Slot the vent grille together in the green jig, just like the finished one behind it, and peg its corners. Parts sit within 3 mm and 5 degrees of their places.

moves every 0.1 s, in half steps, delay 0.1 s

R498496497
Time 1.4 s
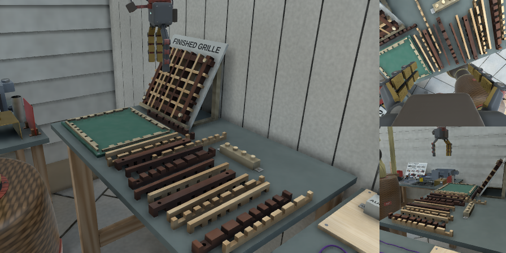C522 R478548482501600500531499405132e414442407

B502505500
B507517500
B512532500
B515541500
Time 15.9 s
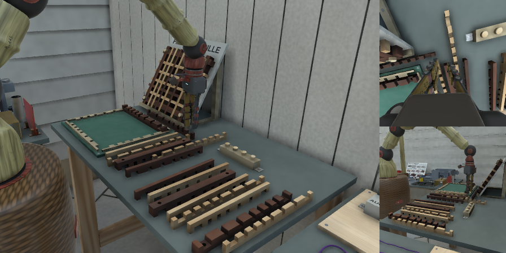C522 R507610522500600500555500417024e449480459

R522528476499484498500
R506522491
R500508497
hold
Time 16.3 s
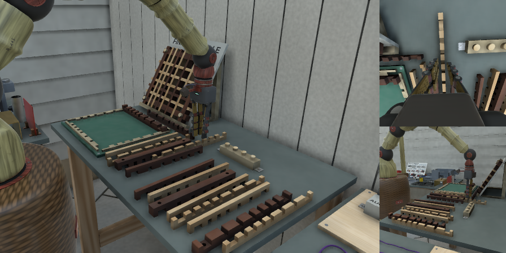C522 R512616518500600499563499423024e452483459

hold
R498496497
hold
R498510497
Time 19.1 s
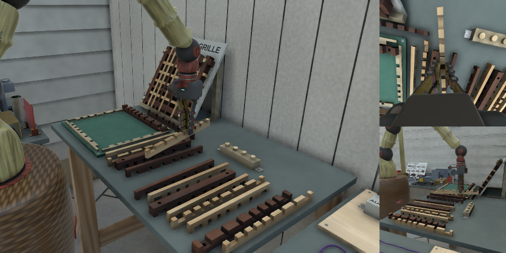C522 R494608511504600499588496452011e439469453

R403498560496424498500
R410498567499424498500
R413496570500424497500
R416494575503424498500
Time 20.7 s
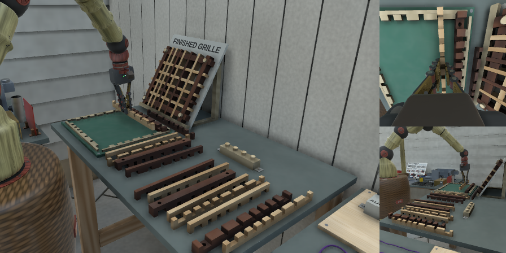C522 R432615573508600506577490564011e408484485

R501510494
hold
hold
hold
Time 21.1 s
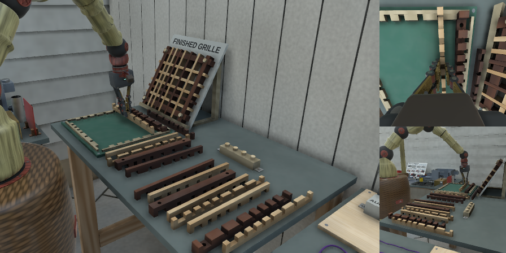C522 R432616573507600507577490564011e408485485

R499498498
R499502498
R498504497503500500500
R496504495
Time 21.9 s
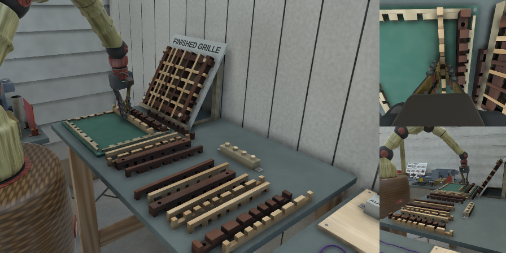C522 R432619572507599507577490563011e408486485

hold
R498500497497500502500
R499502498492500506500
R500504500491500509500
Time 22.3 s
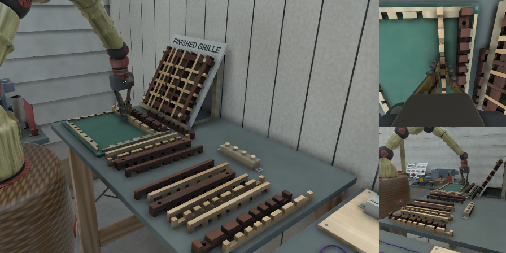C522 R432620572505600504577493564011e409488486

R500502500493500507510
R499498498496500505507
hold
hold
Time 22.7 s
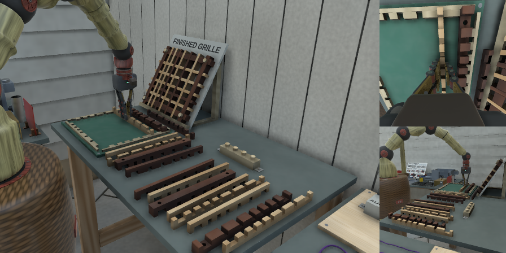C522 R432621572501600500577499564014e411490488

hold
R499496498500500500500
hold
hold
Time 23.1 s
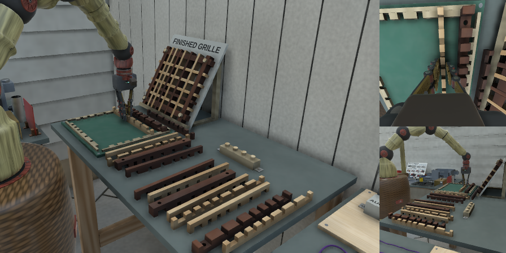C522 R432621572501600500577499564018e411491488

hold
R498478497
R501458492
R516440471500506500500
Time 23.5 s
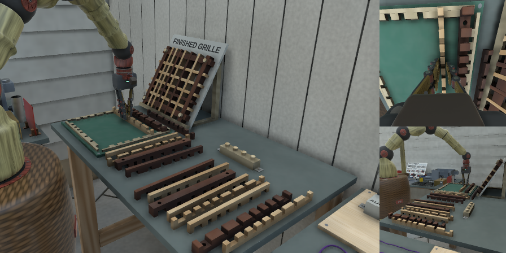C522 R432617572501600500577499564018e411488487

R533438447500514500500
R548452423500520500500
R555472411500526500500
R557488405497530500500
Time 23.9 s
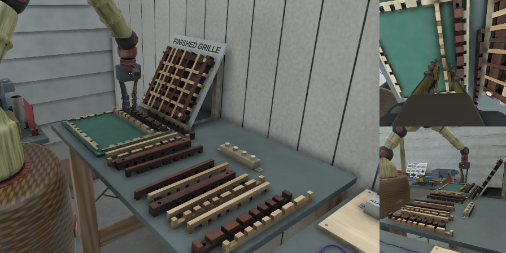C522 R442608557501600501585499552018e415476476

R558492406497530500500
R558496406499530498500
R560496405500532500500
R559496404500532500500
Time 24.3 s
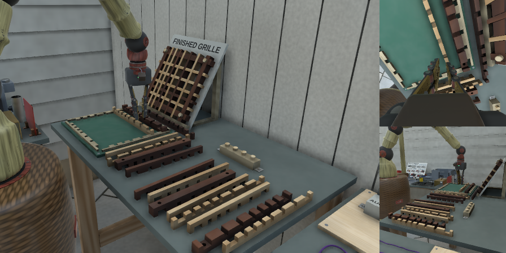C522 R455607537501600501595499531018e421469465

R559496404497530500500
R557496405497530500500
R558496406499532498500
R558498406499532498500
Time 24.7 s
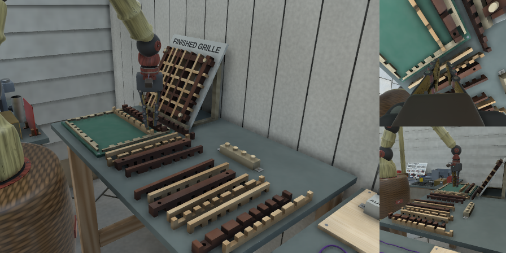C522 R469607515501600500600499505018e427464454

R560498405499530498500
R560496405499530498500
R557496405497530500500
R557496405497530500500
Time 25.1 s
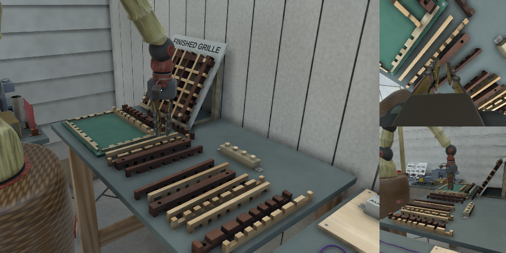C522 R481607497501600500599499485018e432461444

R560496405499530498500
R560496405499532498500
R560496405499532498500
R558496406499530498500
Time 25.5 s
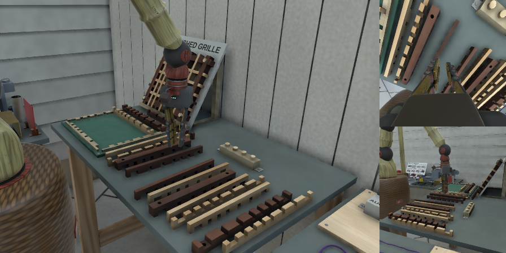C522 R495607474501600500592499460018e438459435

R558498406499530498500
R560498405499532498500
R560496405499532498500
R560496405499530498500
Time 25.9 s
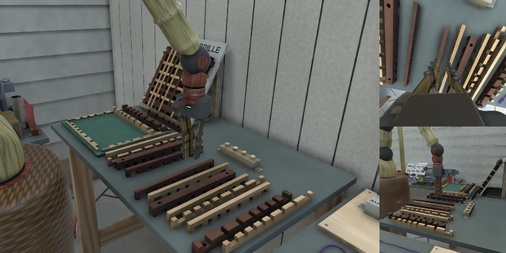C522 R507607457501600500582499442018e444459425

R560500405497530500500
R559506408498528501500
R557512412499524498500
R548520426499518498500
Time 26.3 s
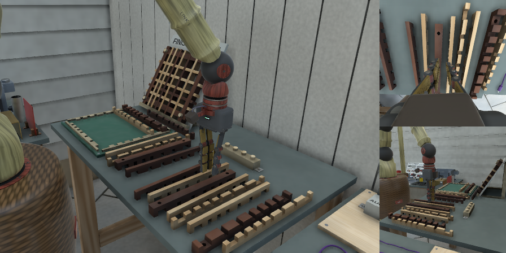C522 R519609437500600500568500427018e452462416

R535528445499512498500
R519530469499506498500
R506524488
R500510497
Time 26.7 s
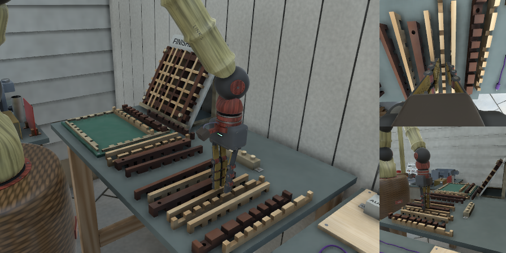C522 R525615430500600500563500423018e458467413

R497502500
hold
hold
R497522500
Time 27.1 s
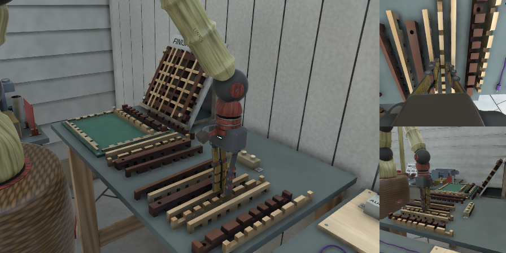C522 R525616430501600499564499423018e458467414

R497542500
R497538500
R502516499
hold
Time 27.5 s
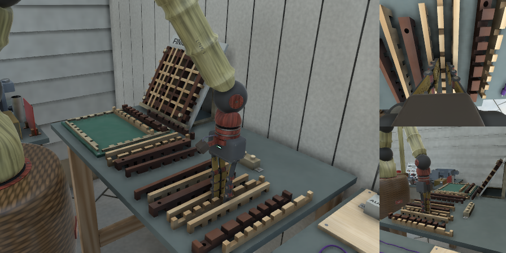C522 R525624430500600499564499423018e462471415

hold
R499496498
R499498498500500500482
hold
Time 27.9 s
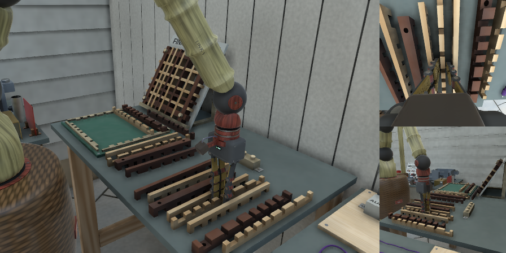C522 R524624430501600499564499423018e462471415

hold
hold
hold
hold
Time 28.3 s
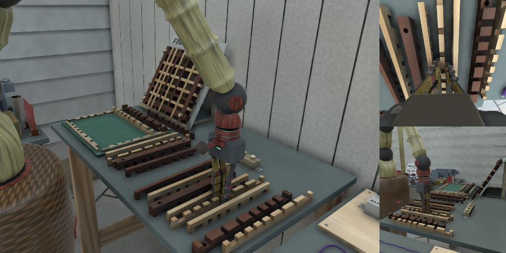C522 R524624430501600499564499423012e462471415

hold
hold
hold
hold
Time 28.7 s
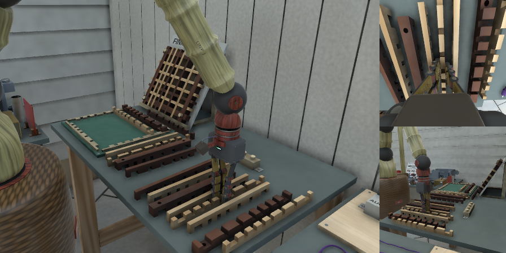C522 R524624430501600499564499423011e462471415

R499478498
R497456502
R481436521500502500500
R462434542500504500500
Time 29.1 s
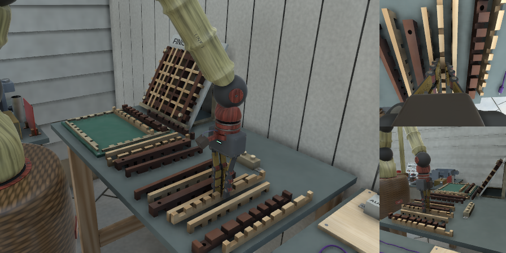C522 R523616432501600499563499423011e457466415

R446448566500512500500
R436468583501522502500
R433486588502530503500
R433494588502534503500
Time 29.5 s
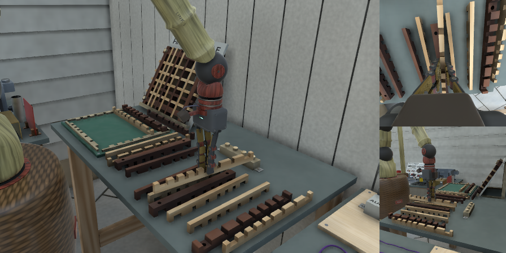C522 R511608448501600499551499414011e447460421

R433498588504536502500
R432496586506536501500
R430496587506536501500
R430498587504536502500
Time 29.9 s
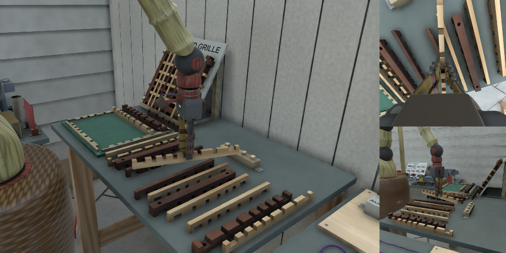C522 R496608467501600501527501404011e439459430

R431498589504536502500
R434498590506536501500
R434498590506536501500
R431496589506536501500
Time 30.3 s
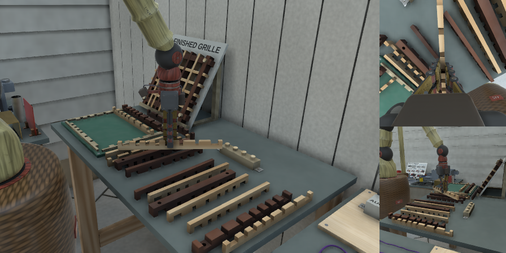C522 R482609487502600503500503400011e432459439

R431496589504538499500
R431496589503538500500
R433498588503536500500
R433498588506536501500
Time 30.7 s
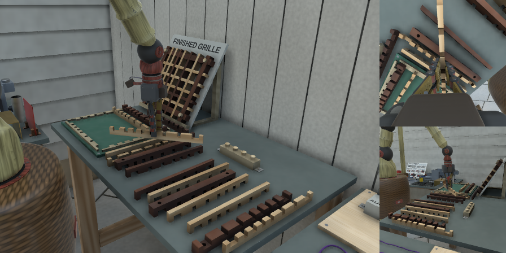C522 R467608507504600503473504404011e425460448

R431498589506536501500
R431498589504536499500
R432498586503536500500
R433496588504536499500
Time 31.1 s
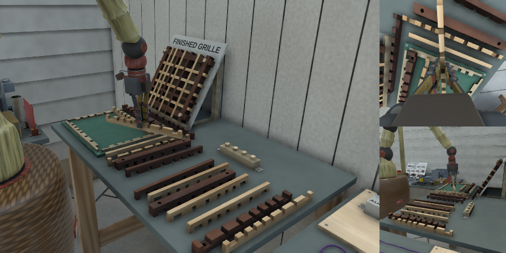C522 R452609526505600504448506415011e418463458

R431496589504536499500
R430500587503536498500
R433504585502532499500
R436506583503526500500
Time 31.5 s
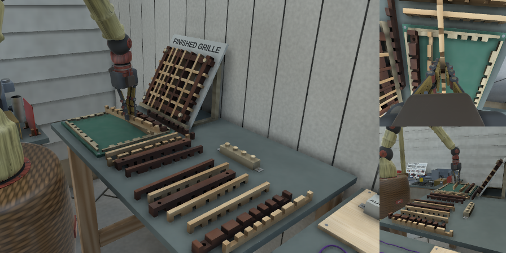C522 R438609545508600504428509431011e410469469

R447516567503516500500
R461526548503508500500
R480528524
R494524505
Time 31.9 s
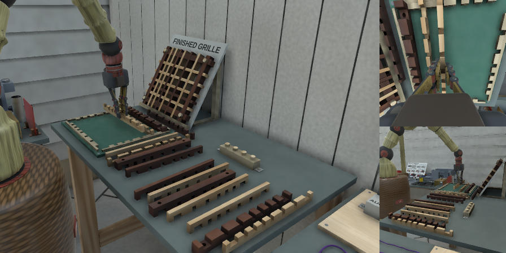C522 R429615557508600504423509437011e406476477

R499512496
hold
hold
hold
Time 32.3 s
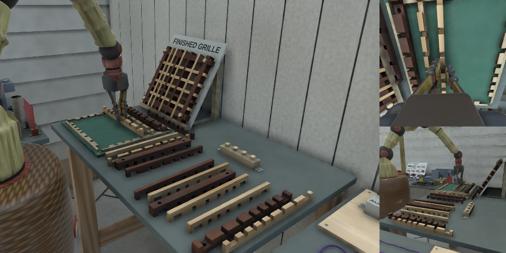C522 R429617557508600505423509437011e406477477

hold
R500500497
R500506497
R498506497500498500500
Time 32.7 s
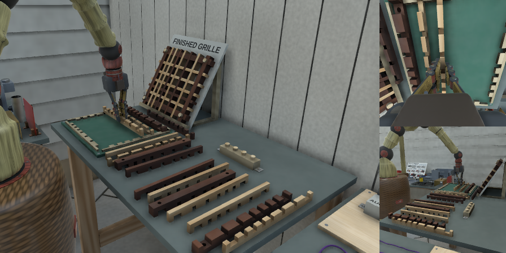C522 R429618557508600504423509437011e407478478

R496502495
R495500496499498498500
R494502499502498499500
R496502501503500500500
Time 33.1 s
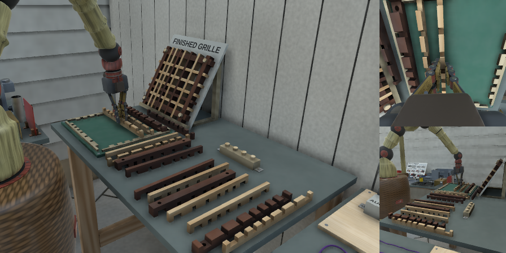C522 R429619557509600505424510436011e406478478

R495500496501502502500
R496500495498502504500
R500502497496500508500
R502504499494500509500
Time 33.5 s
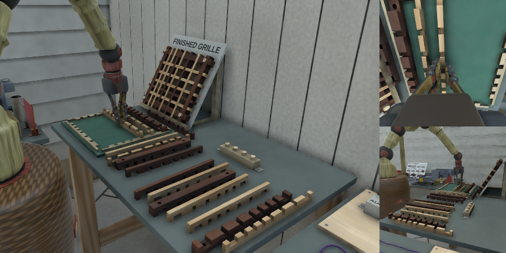C522 R429620557505600503423506437011e407480479

R502502499494500509500
R500498500496500508510
R499496498498500504507
hold
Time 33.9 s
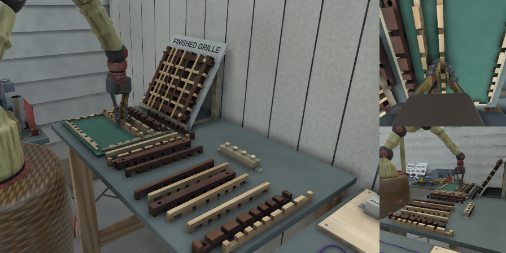C522 R429621557500600500423500436011e409482481

hold
hold
hold
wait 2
R500478497
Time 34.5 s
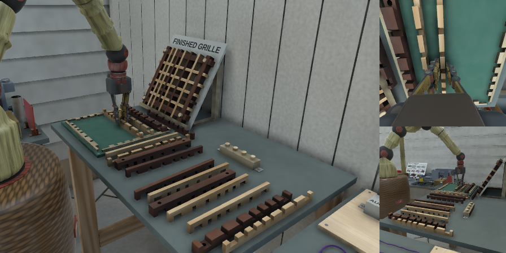C522 R429621557500600500423500436018e410482481

R503458493
R518442474500494500500
R538440450500490500500
R557452429500484500500
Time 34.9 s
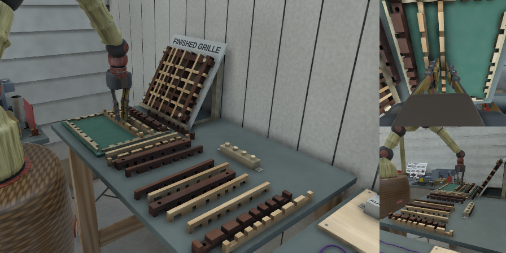C522 R432612554500600500425500434018e411474474

R566472418500478500500
R570488415500476500500
R570494415499474498500
R570496415497472500500
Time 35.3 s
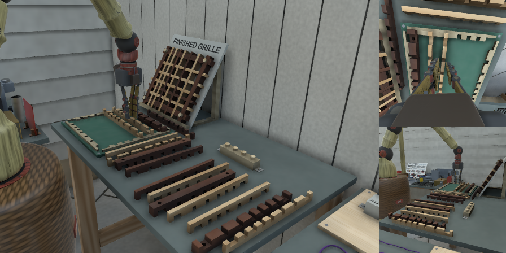C522 R447607537500600501436501423018e418467463

R568496414497472500500
R571496414499474498500
R571496414499474498500
R570498413499472498500
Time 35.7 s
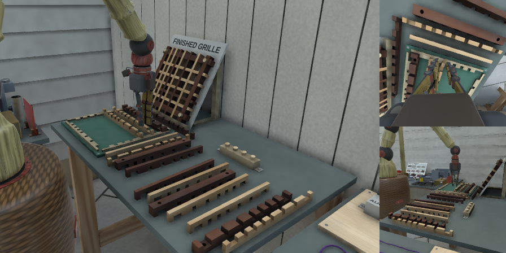C522 R462607519500600500453500412018e425463454

R568498414499472498500
R570496415499472498500
R570496415499474498500
R571498414499474498500
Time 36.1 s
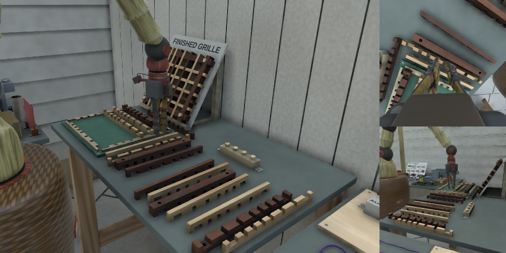C522 R479607499500600500474500403018e432461445

R571496414499472498500
R571496414499472498500
R570496415497474500500
R570498415497474500500
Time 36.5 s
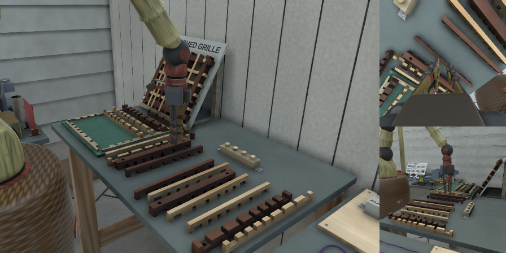C522 R493607483500600500492500400018e439461436

R570498415499472498500
R571498414499472498500
R571496414499474498500
R570496415499474498500
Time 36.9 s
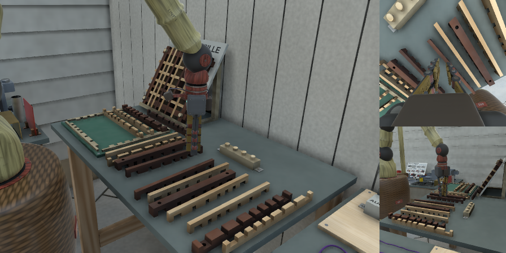C522 R508607465500600500512500401018e447462428

R570496415499472498500
R571496414499472498500
R571496414499474498500
R570498415499474498500
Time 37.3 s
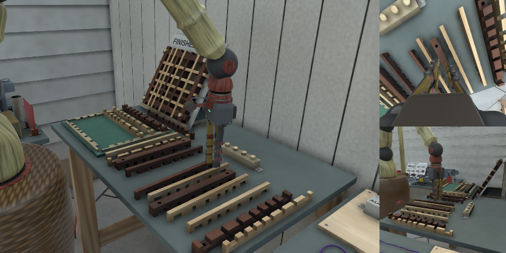C522 R524607447500600500532500405018e455465419

R570498415498472497500
R570498415499472498500
R570498415499474498500
R570504415499476498500
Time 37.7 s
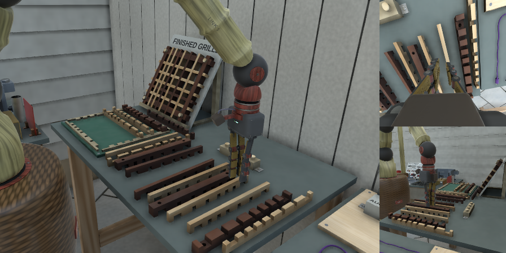C522 R539607429500600500551500414018e464469411

R566512420499480498500
R555522436499486498500
R538528453499490498500
R520528473
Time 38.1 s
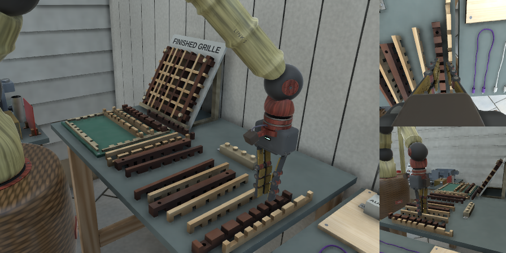C522 R553612412500600499563500422018e472477404

R506522491
R497512500
R497502502
hold
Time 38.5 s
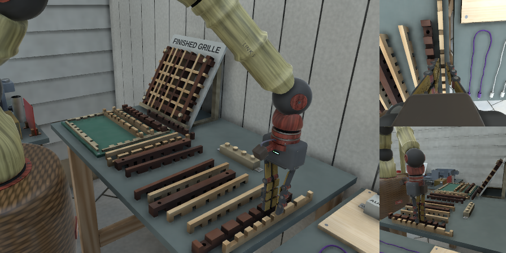C522 R554616411500600499563499422018e474479404

hold
hold
hold
R498496501
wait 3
R500520500
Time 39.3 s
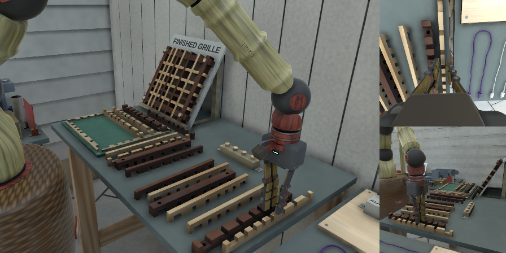C522 R555616411500600499563499422018e474479404

R500542500
R497540500
R497518500
hold
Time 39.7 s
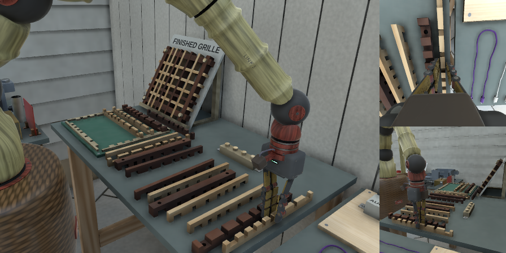C522 R555623411500600499563499422018e477484404

hold
hold
R499498498500500500482
R500498500
